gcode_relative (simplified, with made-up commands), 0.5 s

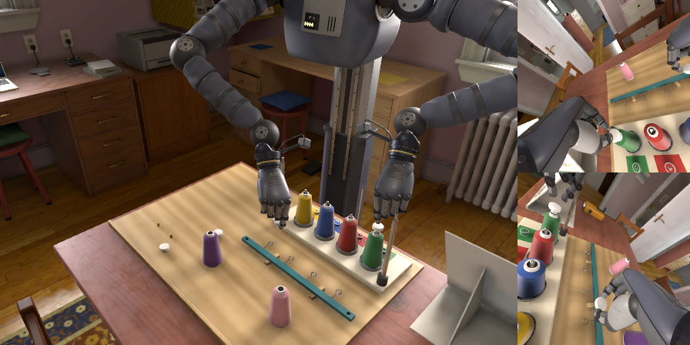R 411 100 117, 1 0 -100, 59 81 1, 10, tips 15 29 124, 15 64 126, 7 45 63, -10 42 56, -22 42 51. L 312 317 182, 0 0 -100, -97 -23 0, 1, tips 16 -35 125, 16 -58 126, 7 -43 75, -10 -40 66, -21 -39 60. Base. Camera 1048 582 746, -65 -56 -52, -65 76 -1

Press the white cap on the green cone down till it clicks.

T1 G91 G1 X-90.9 Y49.5 Z42.2 A0.0 B0.0 C0.0 S0.0
T2 G91 G1 X0.0 Y0.0 Z0.0 A0.0 B0.0 C0.0 S0.6
